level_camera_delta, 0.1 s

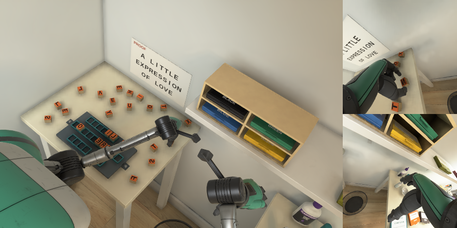R 277 787 354, 0 100 0, 88 0 47, 96, tips 15 -12 123, 21 106 124, 4 106 125, -13 107 122, -28 104 102. L 139 1020 705, 0 100 0, -31 0 -95, 22, tips 15 -21 124, 15 -73 125, 6 -44 74, -10 -41 66, -21 -40 59. Base. Camera 1060, 10 77 63, 99 -13 0

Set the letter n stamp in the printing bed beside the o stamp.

R500500500 L499505500500500500494t500496500i500504500m500500500r500500500l500500500 B500500500
